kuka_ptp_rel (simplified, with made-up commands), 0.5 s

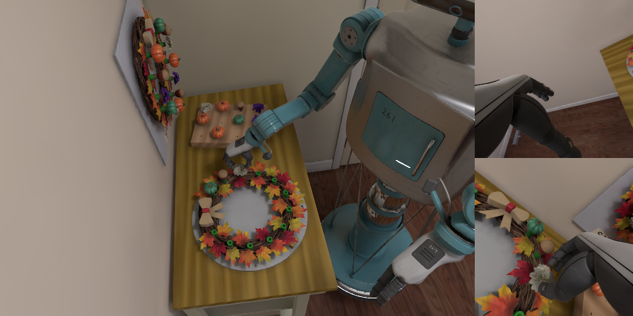R joints 5 20 -7 114 -7 -88 49, 431 -337 102, 0 0 -100, 77 -63 0, 33, tips 15 22 124, 21 70 125, 4 71 125. L joints 120 67 -108 134 67 -73 72, 421 250 357, 0 0 -100, -100 0 0, 96, tips 15 12 123, 21 -106 124, 4 -106 125. Torso joints 404. Base. Camera 743 291 1046, -27 -55 -79, -83 55 -10

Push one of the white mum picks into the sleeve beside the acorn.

R: GRIP(21.9)
R: SET_thumb({thumb_x 0.0, thumb_y 4.9, thumb_z 0.3})
R: SET_index({index_x 0.0, index_y -3.0, index_z 0.0})
R: SET_middle({middle_x 0.0, middle_y -3.8, middle_z 0.0})
